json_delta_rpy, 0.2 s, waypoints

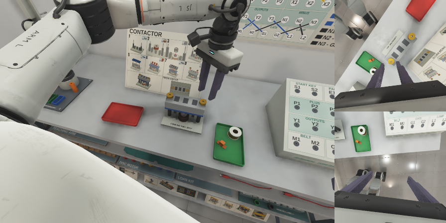R 350 -267 254, 0 0 -100, 0 -100 0, 128. L 544 106 190, 0 0 -100, 50 87 0, 44. Base. Head 29 49. Camera 138 38 532, 57 32 -76, 49 -87 0

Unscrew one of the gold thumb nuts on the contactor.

{"left": {"position": {"x": -0.4, "y": 0.3, "z": -3.3}, "rotation": {"roll": 0.2, "pitch": -0.3, "yaw": -0.7}}, "base": {"forward": -0.2, "left": 0.0, "turn_left": 0.0}, "head": {"pan": -0.1, "tilt": 0.0}}
